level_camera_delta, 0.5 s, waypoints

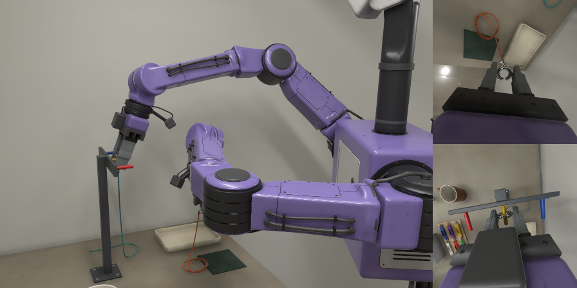R -238 270 993, -35 93 -10, -42 -6 90, 34. L -33 403 1045, -3 92 39, -56 -34 76, 34. Base. Camera 566, 0 22 98, 100 -1 0

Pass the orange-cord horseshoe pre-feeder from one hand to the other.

R500500500499500501524 L482464497524464477490 B500500500
